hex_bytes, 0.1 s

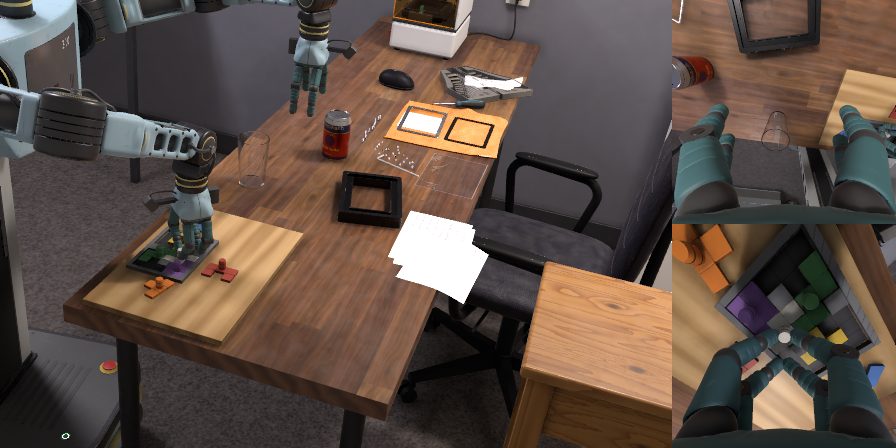R -197 871 1336, -1 100 0, -51 -1 86, 8, tips 19 -12 131, 19 13 130, -19 5 131, -19 -7 131. L 5 669 1643, 0 100 0, -17 0 -99, 112, tips 19 66 131, 19 -66 131, -19 -66 131, -19 66 131. Base. Camera 1659, 5 51 86, 100 -9 0

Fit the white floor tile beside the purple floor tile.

800800800800800800DD18007E18048008148048008218068007DF804800800800800800800000800800800800800800800800800800800800800800800
